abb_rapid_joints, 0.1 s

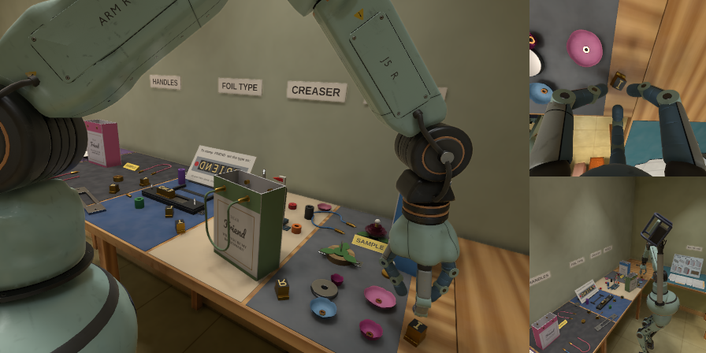R joints 54 38 99 13 30 45, 313 -457 81, 10 -13 -99, -34 -94 9, 32, tips 0 -25 145, 20 12 145, -21 12 145. Torso joints 279. Base. Camera -151 -429 396, 82 49 -31, 53 -85 5
MoveAbsJ [54.1,37.9,98.8,13.3,30.0,45.4], vmax, fine, tool0;
g_MoveTo 32.1;
Set_thumb [0.0,-24.9,145.2];
Set_index [20.3,11.8,144.9];
Set_middle [-20.7,11.8,144.6];
Set_torso [279.1];
Set_base [0.0,0.0,0.0];

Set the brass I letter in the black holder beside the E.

MoveAbsJ [53.8,44.3,89.4,9.5,39.9,49.1], vmax, fine, tool0;
g_MoveTo 38.7;
Set_thumb [0.0,-27.9,146.2];
Set_index [24.3,13.8,146.8];
Set_middle [-24.7,13.8,146.5];
Set_base [0.1,-0.1,0.0];
